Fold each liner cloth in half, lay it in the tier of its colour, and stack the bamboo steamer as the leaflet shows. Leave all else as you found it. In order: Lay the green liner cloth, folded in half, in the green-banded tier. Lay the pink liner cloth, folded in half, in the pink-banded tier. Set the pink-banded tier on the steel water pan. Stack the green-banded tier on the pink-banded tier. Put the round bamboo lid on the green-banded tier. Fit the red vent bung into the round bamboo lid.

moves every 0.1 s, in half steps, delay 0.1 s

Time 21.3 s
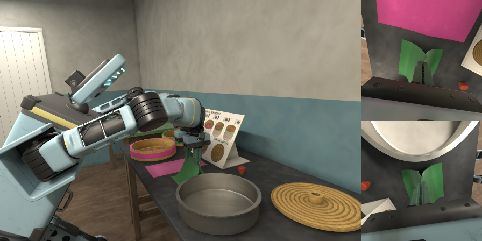C511 R510588478500600500408500461002e470521413 L500588502501600500592499539002e436520544

R498400501 L500402500
R501406502 L500406500
R501422502 L500420500
R500442500 L500440500
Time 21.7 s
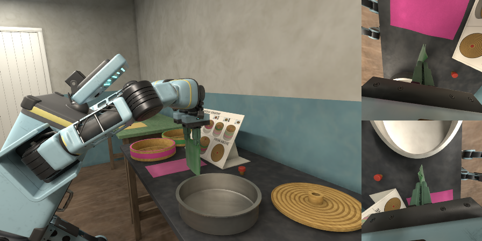C511 R509567478500600500408500461002e466513414 L500567502501600500592500539002e433512541

R500468500 L500468500
hold
hold
hold
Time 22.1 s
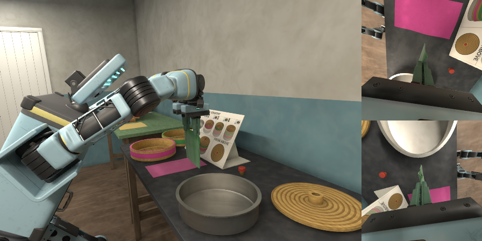C511 R509559478500600500408500461002e464511416 L500559502501600500592500539002e432510538

hold
hold
B500501500
B501504501
